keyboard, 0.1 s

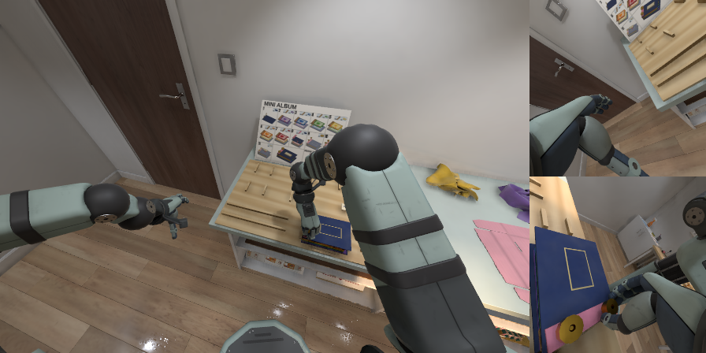R 147 548 293, 1 100 -1, 23 -1 -97, 21, tips 12 20 104, 20 54 105, 5 54 105, -9 34 55. L -269 500 306, -1 100 -1, 7 -1 -100, 81, tips 13 25 94, 18 -104 95, 4 -105 96, -11 -105 93. Base. Camera 617, 0 71 71, 100 0 0

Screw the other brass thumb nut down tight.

R> e1 x1 thumb 0 3 0 index 0 -2 0
